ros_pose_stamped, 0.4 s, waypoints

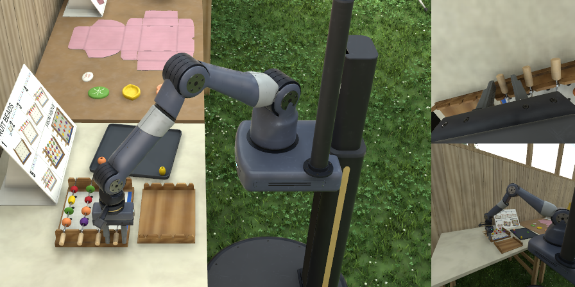R 531 318 50, 0 0 -100, 100 0 0, 36. Base. Camera 316 1633 1376, -4 -80 -60, -100 3 2
pose: {position: {x: 0.5309, y: 0.3182, z: 0.0501}, orientation: {x: -0.709, y: -0.706, z: 0.001, w: 0.002}}
gripper: {position: 0.0357}
base: {forward: 0.0000, left: 0.0000, turn_left: 0.000}

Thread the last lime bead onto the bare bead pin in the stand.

pose: {position: {x: 0.5299, y: 0.3105, z: 0.1063}, orientation: {x: -0.709, y: -0.706, z: 0.007, w: -0.009}}
base: {forward: 0.0001, left: -0.0001, turn_left: 0.000}
